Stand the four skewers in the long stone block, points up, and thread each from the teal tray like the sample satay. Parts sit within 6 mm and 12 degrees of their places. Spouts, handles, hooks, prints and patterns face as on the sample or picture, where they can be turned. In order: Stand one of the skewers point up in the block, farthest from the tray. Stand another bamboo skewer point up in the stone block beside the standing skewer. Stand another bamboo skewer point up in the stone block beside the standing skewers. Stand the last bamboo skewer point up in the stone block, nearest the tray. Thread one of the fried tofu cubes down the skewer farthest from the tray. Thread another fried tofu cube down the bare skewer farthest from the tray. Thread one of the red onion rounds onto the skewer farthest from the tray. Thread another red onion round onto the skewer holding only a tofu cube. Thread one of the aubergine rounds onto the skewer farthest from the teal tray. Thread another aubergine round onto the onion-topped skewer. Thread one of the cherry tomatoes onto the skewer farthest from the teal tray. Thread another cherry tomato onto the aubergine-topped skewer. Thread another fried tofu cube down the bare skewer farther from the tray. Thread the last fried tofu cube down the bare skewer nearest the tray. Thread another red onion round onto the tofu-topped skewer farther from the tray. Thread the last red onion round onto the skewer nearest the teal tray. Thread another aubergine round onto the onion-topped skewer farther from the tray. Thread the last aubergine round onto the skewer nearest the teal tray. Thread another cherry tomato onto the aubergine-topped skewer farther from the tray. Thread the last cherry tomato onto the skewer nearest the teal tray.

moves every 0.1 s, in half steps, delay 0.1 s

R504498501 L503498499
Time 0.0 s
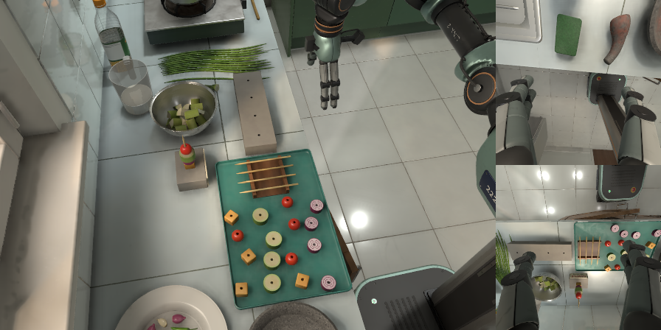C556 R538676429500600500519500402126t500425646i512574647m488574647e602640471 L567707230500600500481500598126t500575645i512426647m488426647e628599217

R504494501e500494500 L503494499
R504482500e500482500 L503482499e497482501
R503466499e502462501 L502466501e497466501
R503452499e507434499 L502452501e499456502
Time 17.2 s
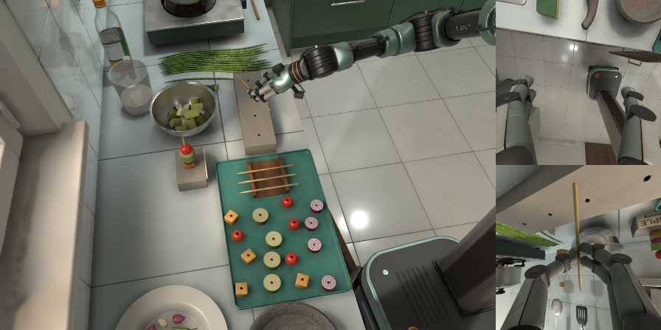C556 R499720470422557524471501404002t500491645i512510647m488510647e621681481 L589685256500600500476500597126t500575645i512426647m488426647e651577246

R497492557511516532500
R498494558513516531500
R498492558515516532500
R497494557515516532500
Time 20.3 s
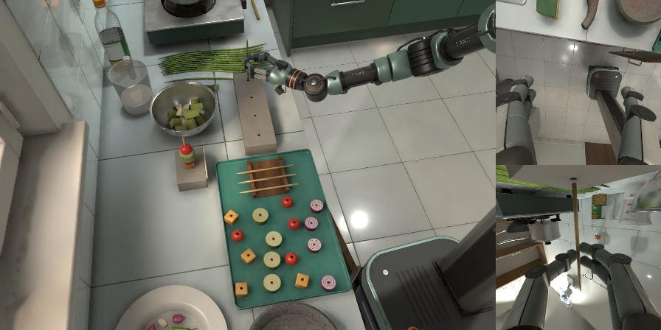C556 R496721500416499554446500416002t500490646i512509646m488509646e619693467 L589685256500600500476500597126t500575645i512426647m488426647e651577246

R502510501
R502510501
R503508499
R503508499
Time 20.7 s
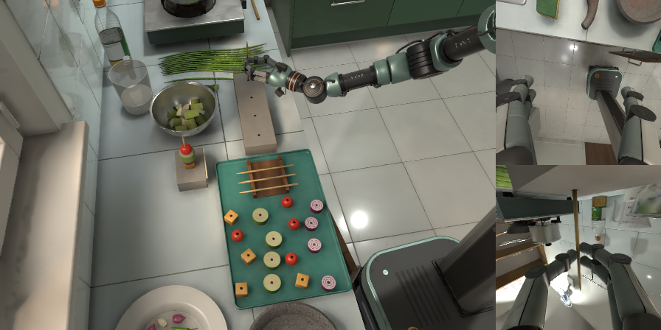C556 R495724500416499554446500416002t500490646i512509646m488509646e618694466 L589685256500600500476500597126t500575645i512426647m488426647e651577246

R502508501
R502510501
R502510501
R502510501
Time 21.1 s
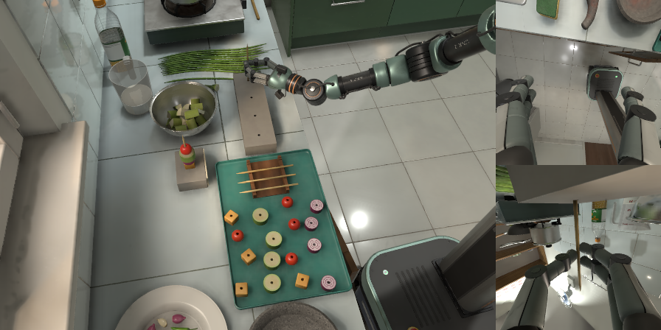C556 R496726500416499554446500416002t500490646i512509646m488509646e617694464 L589685256500600500476500597126t500575645i512426647m488426647e651577246

R503508499
R503508499
R502508501
R502506501
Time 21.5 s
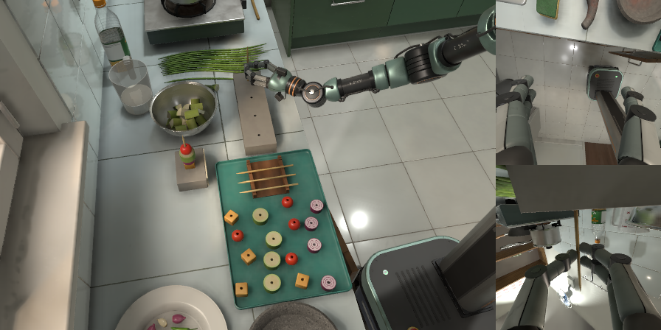C556 R496729500416499554446500416002t500490646i512509646m488509646e616695462 L589685256500600500476500597126t500575645i512426647m488426647e651577246

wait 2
R502498501i500497499m500497499
Rt500502499i500499499m500499499
Rt500499500i500501500m500501500
Rt500498500i500502500m500502500
Rt500497500i500503500m500503500
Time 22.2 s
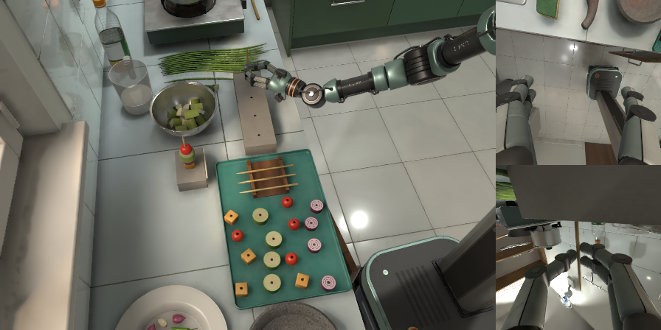C556 R495730500416499554446500416005t500489646i512511647m488511647e616695462 L589685256500600500476500597126t500575645i512426647m488426647e651577246

Rt500496500i500504500m500504500
Rt500495500
Rt500497500
hold
hold
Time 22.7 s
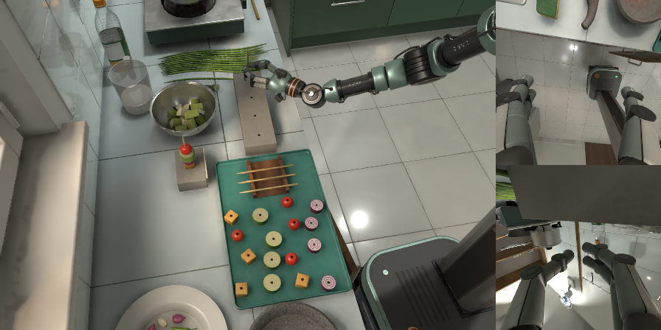C556 R495730500416499554446500416013t500484646i512514647m488514647e616695462 L589685256500600500476500597126t500575645i512426647m488426647e651577246

R503496499
R517492490
R538488476
R547486458497496492500
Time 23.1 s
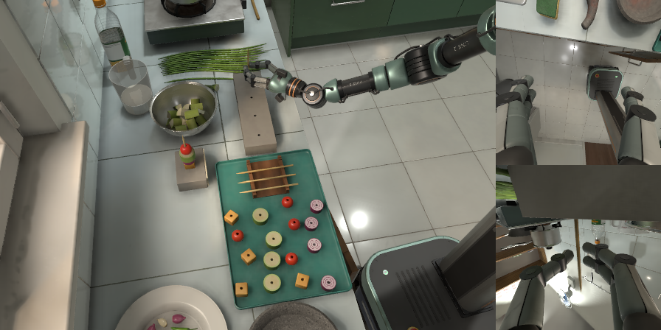C556 R498729499416499554446500416013t500484646i512514647m488514647e621695464 L589685256500600500476500597126t500575645i512426647m488426647e651577246

R546486445490490483500
R535492439486486477500
R524498441485486472500
R514500443484486470500
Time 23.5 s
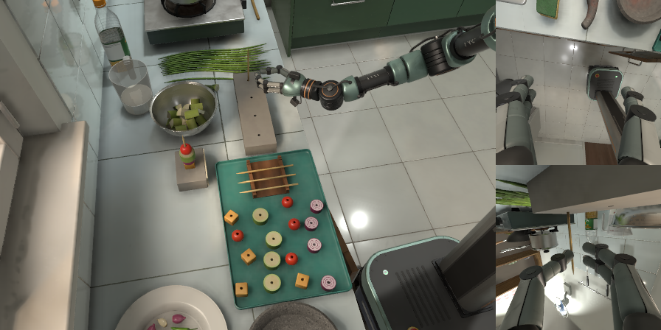C556 R506727488414512549451500413013t500484646i512514647m488514647e630693470 L589685256500600500476500597126t500575645i512426647m488426647e651577246

R512500442485484468500
R512500442487484469500
R512500442487484469500
R510500442487484467500
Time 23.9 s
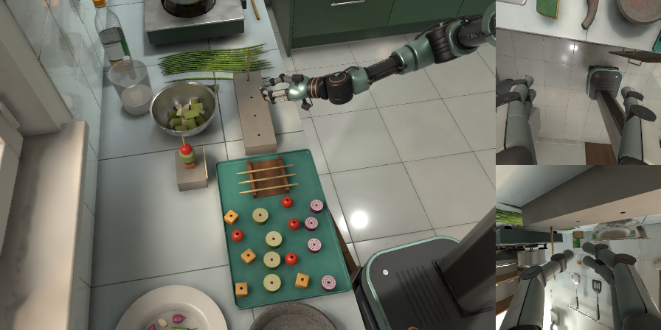C556 R509728475415537536461501408013t500484646i512514647m488514647e632687476 L589685256500600500476500597126t500575645i512426647m488426647e651577246

R508500443487484467500
R504500441487484467500
R504502441490484466500
R503500439492484467500
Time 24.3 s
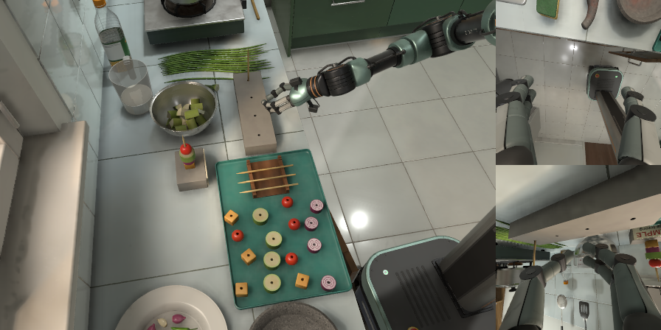C556 R510729461425562521474500404013t500484646i512514647m488514647e627686478 L589685256500600500476500597126t500575645i512426647m488426647e651577246

R501500438493484465500
R499500439493484465500
R496500440494484465500
R494500439494484465500
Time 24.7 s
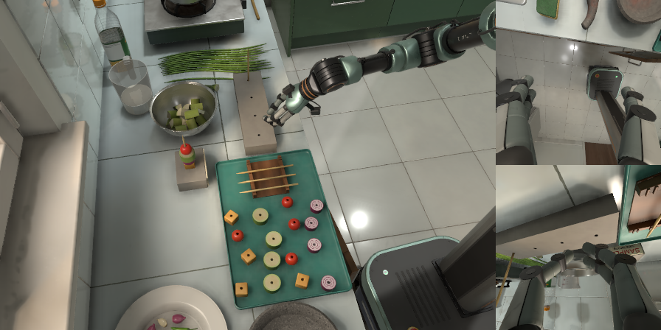C556 R510730447441581509485501401013t500484646i512514647m488514647e617692468 L589685256500600500476500597126t500575645i512426647m488426647e651577246

R490502438497484464500
R489502437499484465500
R489500437499486465500
R487500436499486465500
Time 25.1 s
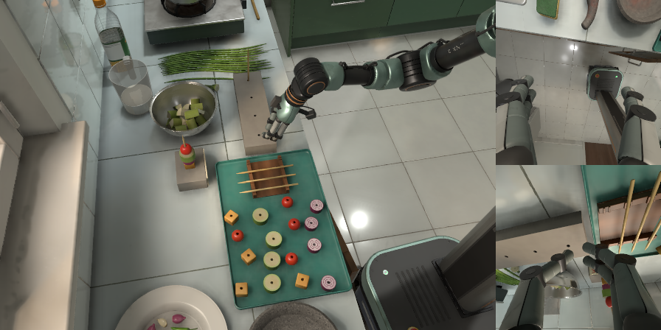C556 R509731435461592502496501400013t500484646i512514647m488514647e606696454 L589685256500600500476500597126t500575645i512426647m488426647e651577246

R486502438501484466500
R486510438503484467500
R485516440502486468500
R489524452502490475500
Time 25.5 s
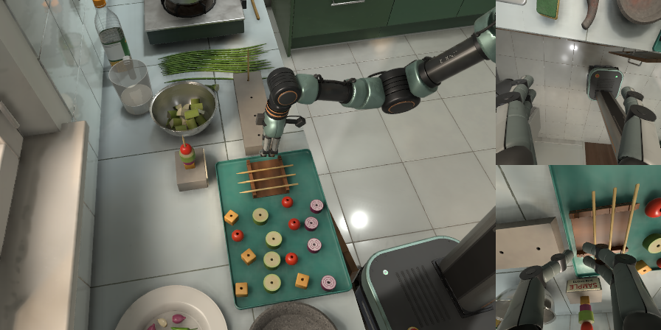C556 R505733419489599499510500400013t500484646i512514647m488514647e587692430 L589685256500600500476500597126t500575645i512426647m488426647e651577246

R494530472502494484500
R500522489
R503508499
R503500503500500500500
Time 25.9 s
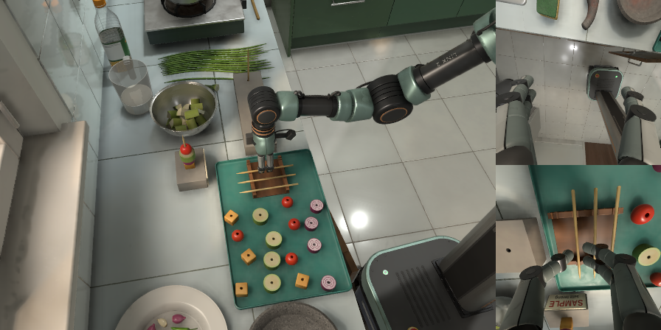C556 R504739413500600500514500401013t500484646i512514647m488514647e583689425 L589685256500600500476500597126t500575645i512426647m488426647e651577246

hold
hold
hold
hold
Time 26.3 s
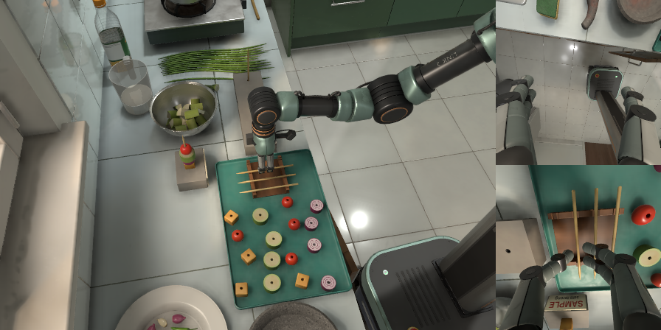C556 R504739413500600500514500401013t500484646i512514647m488514647e583689425 L589685256500600500476500597126t500575645i512426647m488426647e651577246

R501498503
R500500504
hold
hold
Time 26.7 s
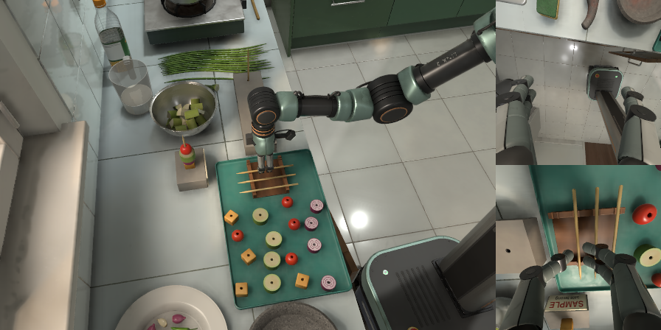C556 R504739413500600500514500401013t500484646i512514647m488514647e582689425 L589685256500600500476500597126t500575645i512426647m488426647e651577246

hold
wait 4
R504512501
R504526501
R502534501
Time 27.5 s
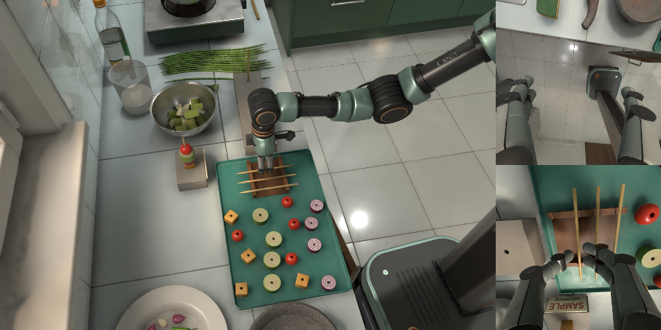C556 R504741414500600500514500401013t500484646i512514647m488514647e583689425 L589685256500600500476500597126t500575645i512426647m488426647e651577246

R501530503
R501518503
R502504501
hold
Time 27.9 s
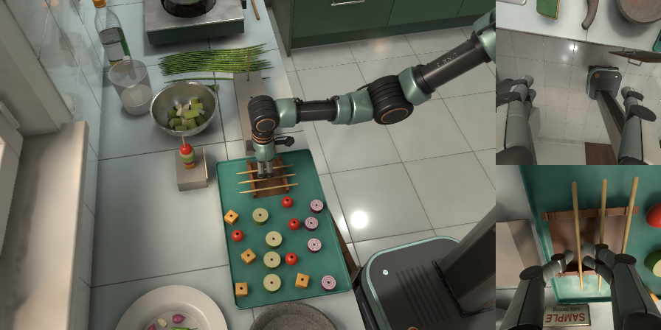C556 R504746414500600500514500401013t500484646i512514647m488514647e583689425 L589685256500600500476500597126t500575645i512426647m488426647e651577246

hold
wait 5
R502498501500498500500t500506499i500495500m500495500
hold
R503498499t500506500i500495500m500495500
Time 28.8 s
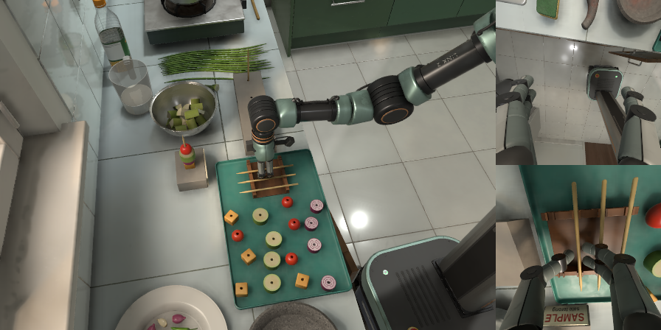C556 R504746414500600500515500401009t500487646i512512647m488512647e583689425 L589685256500600500476500597126t500575645i512426647m488426647e651577246

Rt500505500i500495500m500495500
Rt500499500i500495500m500495500
R502494501499500502500t500502499i500499499m500498499
R503476503t500506497i500497498m500497498
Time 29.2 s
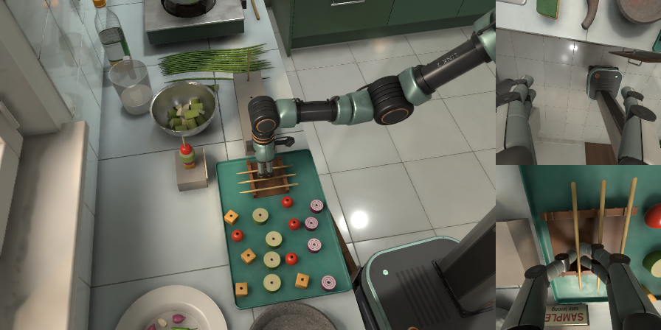C556 R504746413500600500515500401003t500488646i512508647m488508647e583689425 L589685256500600500476500597126t500575645i512426647m488426647e651577246

R503454510499502504500t500508497
R500446522499506513500i500497499
R501452535498510521500i500496499m500496499
R502462544496512526500t500505498m500495498
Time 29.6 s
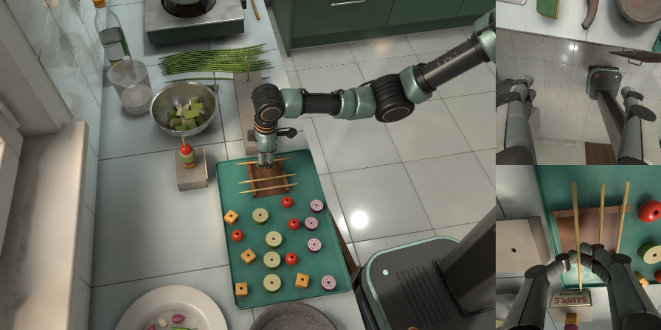C556 R504737416493600500512500401001t500491645i512509647m488509647e585690428 L589685256500600500476500597126t500575645i512426647m488426647e651577246

R500468549498514532500i500495498
R499474551499516534500
R499474551499516534500
R501476552499514534500
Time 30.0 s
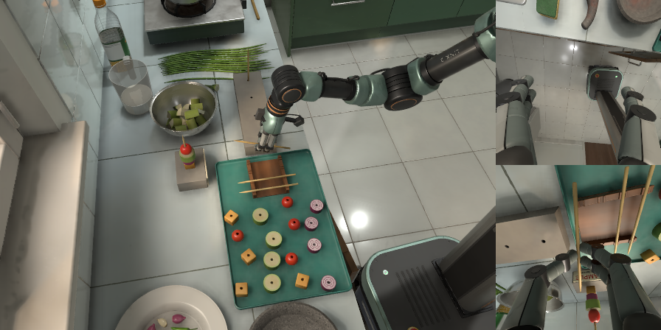C556 R503731427470595500500501400001t500491645i512509647m488509647e594695440 L589685256500600500476500597126t500575645i512426647m488426647e651577246

R501478550499514534500
R501478550501516535500
R500480549504516534500
R500482549506516535500
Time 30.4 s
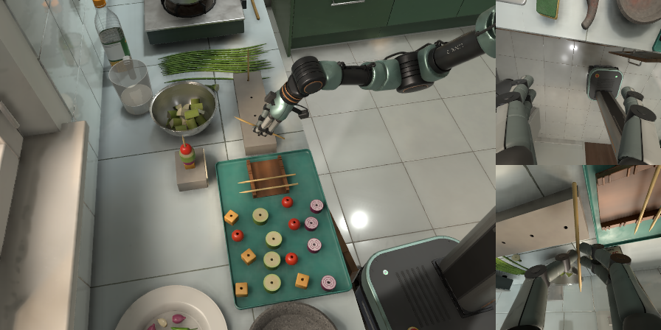C556 R502726438447585506489500401001t500491645i512509647m488509647e606695455 L589685256500600500476500597126t500575645i512426647m488426647e651577246

R499482551506516535500
R498484549506514533500
R499486551508516533500
R500488549508516533500
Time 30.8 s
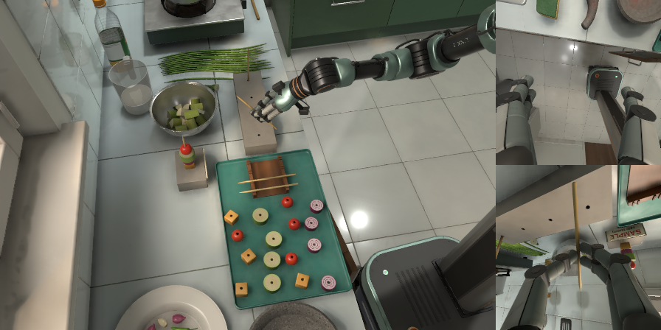C556 R501722449429568517478500403001t500491645i512509647m488509647e616693465 L589685256500600500476500597126t500575645i512426647m488426647e651577246

R498488549508514533500
R498490549510516534500
R500492549513516533500
R500492549513516533500
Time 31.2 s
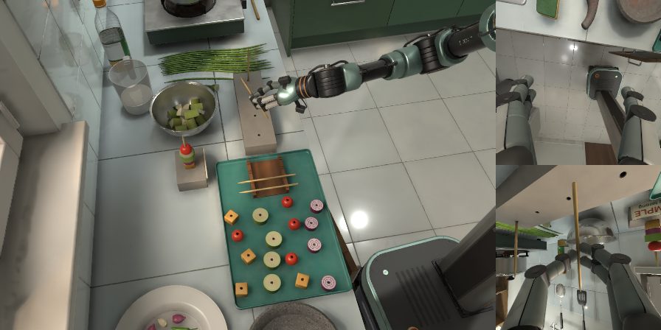C556 R500719460417547530466500406001t500491645i512509647m488509647e623692469 L589685256500600500476500597126t500575645i512426647m488426647e651577246

R498492549513516531500
R496494548515516532500
R497494551515516532500
R498494549516516530500
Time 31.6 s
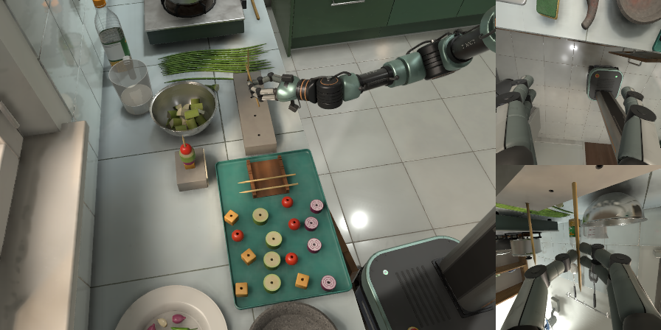C556 R499718473413520545454500411001t500491645i512509647m488509647e626695466 L589685256500600500476500597126t500575645i512426647m488426647e651577246

R497498546517516528500
R499506534513512522500
R500514522509506516500
R500510511
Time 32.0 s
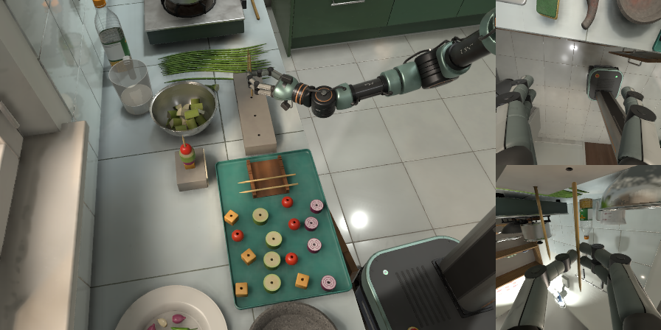C556 R498719481415501553447500415001t500491645i512509647m488509647e624698460 L589685256500600500476500597126t500575645i512426647m488426647e651577246

R501500503501502503500
hold
hold
hold
hold
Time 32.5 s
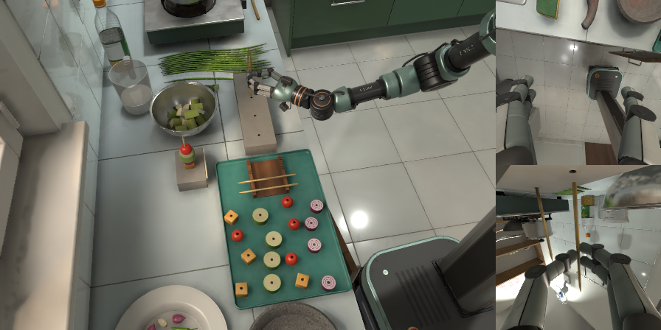C556 R498719481416500554446500416001t500491645i512509647m488509647e623698459 L589685256500600500476500597126t500575645i512426647m488426647e651577246

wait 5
R504500501
R504504501501500498500
R504506500499500497500
R503508499
R503510499
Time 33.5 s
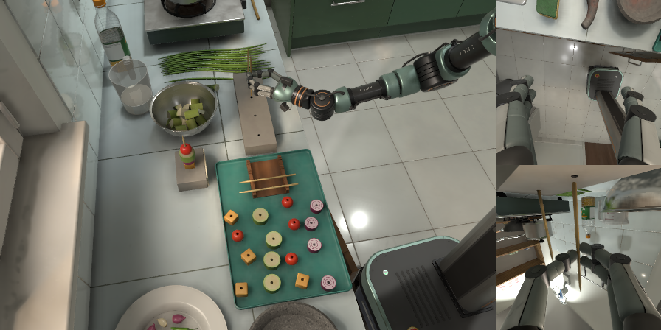C556 R498720481416501554446500416001t500491645i512509647m488509647e624698459 L589685256500600500476500597126t500575645i512426647m488426647e651577246

R502510501
R502510501
R502510501
R502510501
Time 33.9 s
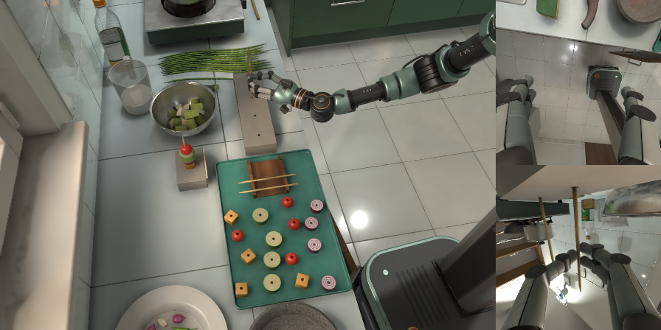C556 R498723481416501554446500416001t500491645i512509647m488509647e623699458 L589685256500600500476500597126t500575645i512426647m488426647e651577246

R502508501
R502508501
R502508501
R503508499
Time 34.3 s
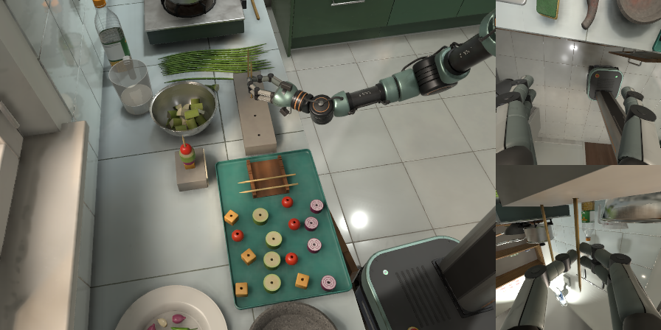C556 R498725481416501554446500416001t500491645i512509647m488509647e623700457 L589685256500600500476500597126t500575645i512426647m488426647e651577246

R503510499
R502510501
R502510501
R502508501
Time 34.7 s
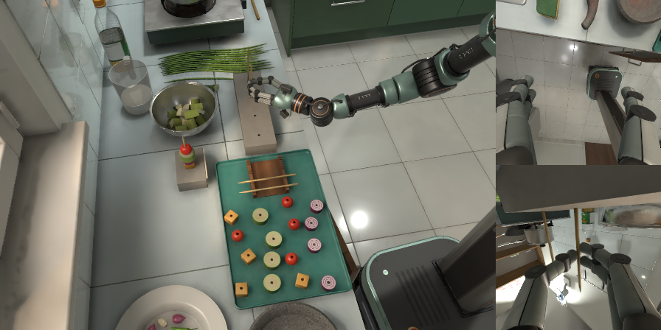C556 R498728481416501554446500416001t500491645i512509647m488509647e622700455 L589685256500600500476500597126t500575645i512426647m488426647e651577246

R502504501
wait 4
R503498499
hold
hold
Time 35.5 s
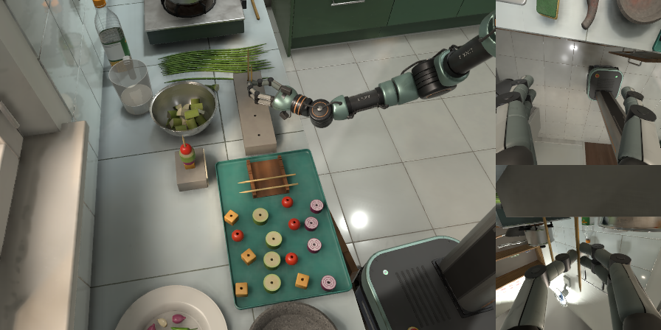C556 R498729481416501554446500416001t500491645i512509647m488509647e622700455 L589685256500600500476500597126t500575645i512426647m488426647e651577246

hold
Rt500502499i500497499m500498499
Rt500500499i500499500m500499500
Rt500499500i500502500m500502500
Rt500498500i500503500m500503500
Rt500496500i500504500m500504500
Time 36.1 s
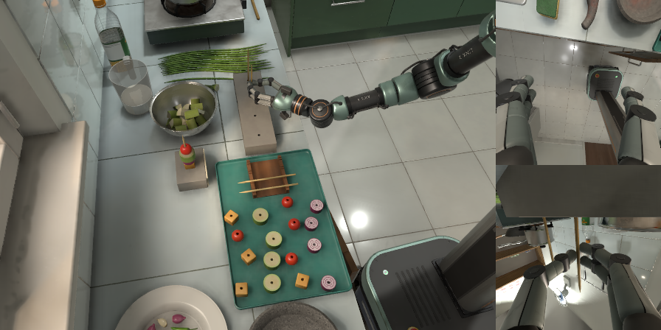C556 R498729481416501554446500416004t500489645i512510647m488510647e622700455 L589685256500600500476500597126t500575645i512426647m488426647e651577246

Rt500496500i500504500m500504500
hold
hold
Rt500499500
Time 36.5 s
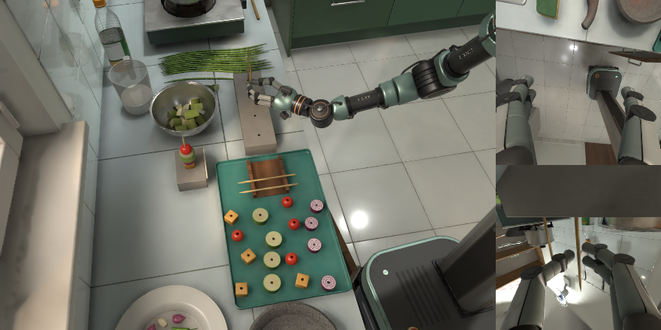C556 R498729481416501554446500416012t500485646i512514647m488514647e622700455 L589685256500600500476500597126t500575645i512426647m488426647e651577246

hold
R514494493
R532490480
R543488457499498497500
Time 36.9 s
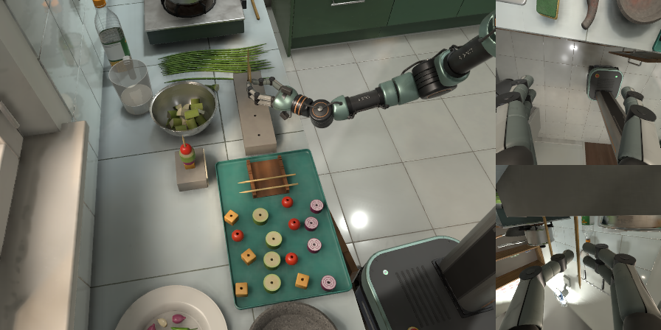C556 R500729479416501554446500416013t500484646i512514647m488514647e625701455 L589685256500600500476500597126t500575645i512426647m488426647e651577246

R538490431497496492500
R526496409491492486500
R511500399487488478500
R501502406485486472500
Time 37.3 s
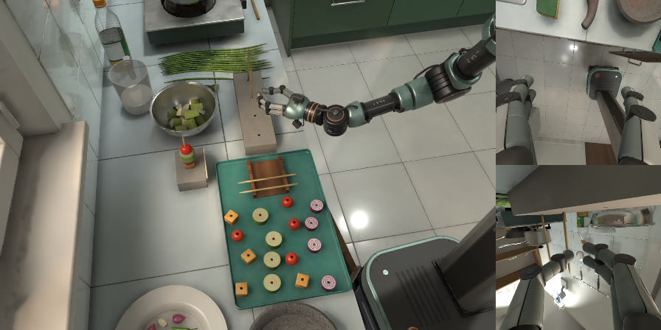C556 R507728463414511550450500413013t500484646i512514647m488514647e633704449 L589685256500600500476500597126t500575645i512426647m488426647e651577246

R499504416484484470500
R499502426485484468500
R500502435487484469500
R500500442487482467500
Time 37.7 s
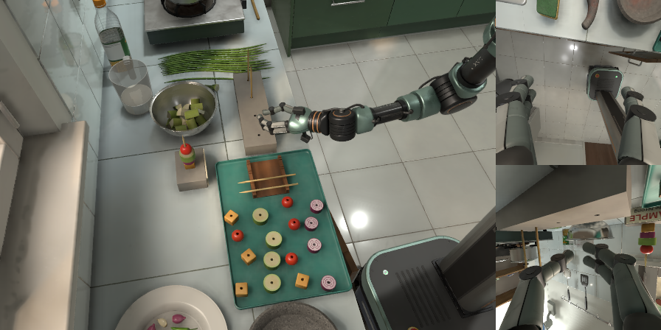C556 R506729447414532539458500409013t500484646i512514647m488514647e633705445 L589685256500600500476500597126t500575645i512426647m488426647e651577246

R499500448487482467500
R500500452487484467500
R499500454490484466500
R498500456491484464500
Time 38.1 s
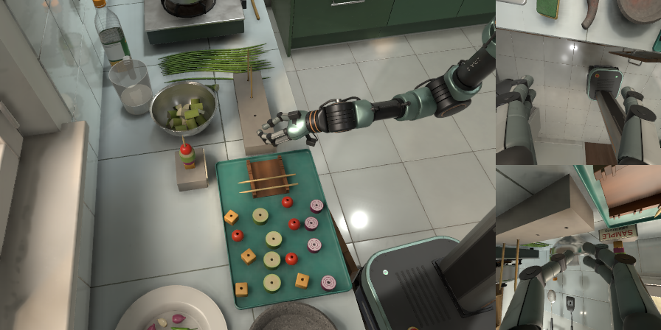C556 R506730434421556525470500405013t500484646i512514647m488514647e628706443 L589685256500600500476500597126t500575645i512426647m488426647e651577246

R499500461490484466500
R500500463492484467500
R499500465493484465500
R499500465495484464500
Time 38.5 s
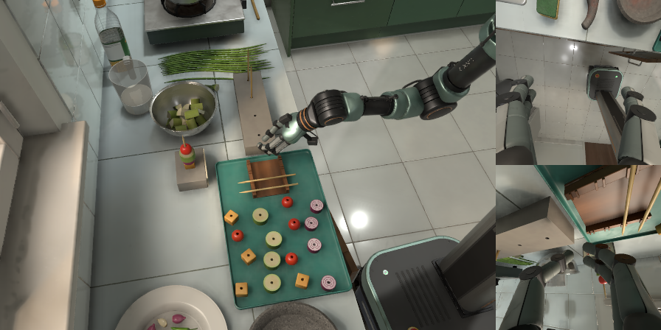C556 R506731424438578511483500401013t500484646i512514647m488514647e615704439 L589685256500600500476500597126t500575645i512426647m488426647e651577246

R496498466495484464500
R497500469497484464500
R499500471499484465500
R497502469499486465500
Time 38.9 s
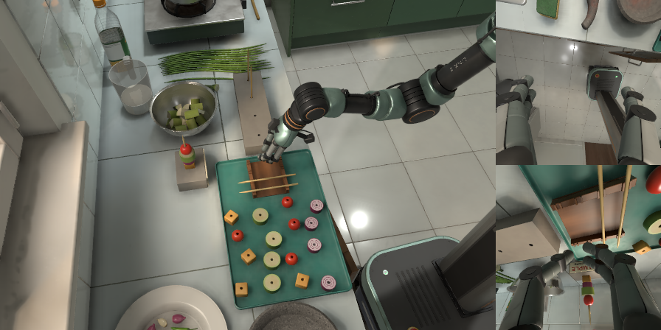C556 R506732416461592502496501400013t500484646i512514647m488514647e601700433 L589685256500600500476500597126t500575645i512426647m488426647e651577246

R497502469499486465500
R497506469501484466500
R497514471503484467500
R498520473503486471500
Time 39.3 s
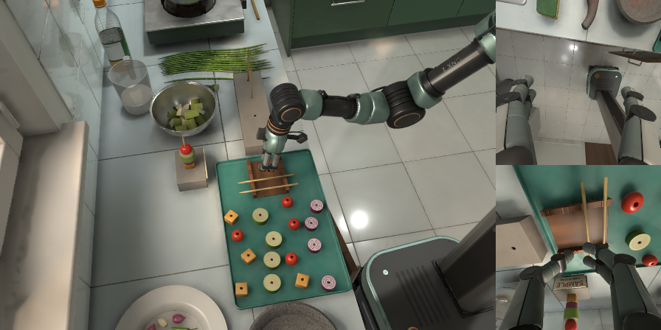C556 R505733410483598499506500400013t500484646i512514647m488514647e591695426 L589685256500600500476500597126t500575645i512426647m488426647e651577246

R500526483502492479500
R502524490501496487500
hold
hold
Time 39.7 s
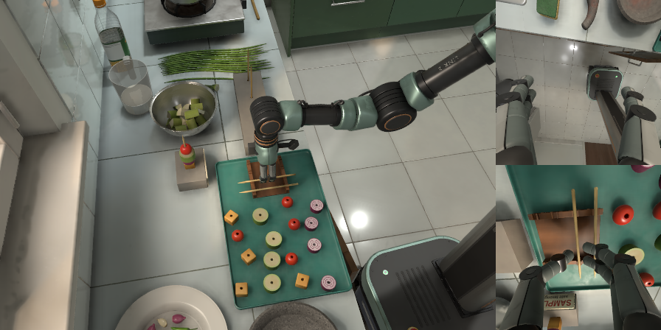C556 R505739405500600500514500401013t500484646i512514647m488514647e583689419 L589685256500600500476500597126t500575645i512426647m488426647e651577246

hold
hold
hold
R501500503
hold
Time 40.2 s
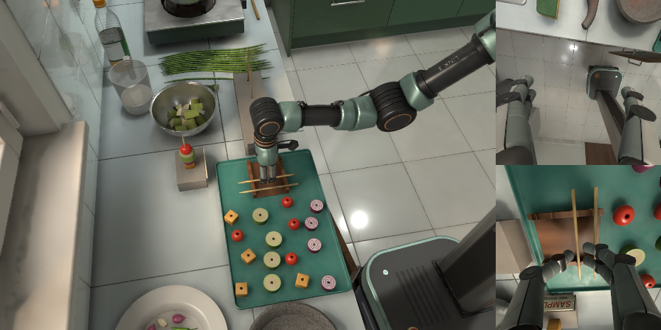C556 R505739405500600500514500401013t500484646i512514647m488514647e583689420 L589685256500600500476500597126t500575645i512426647m488426647e651577246

hold
R501498503
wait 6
R502512501
R501528503
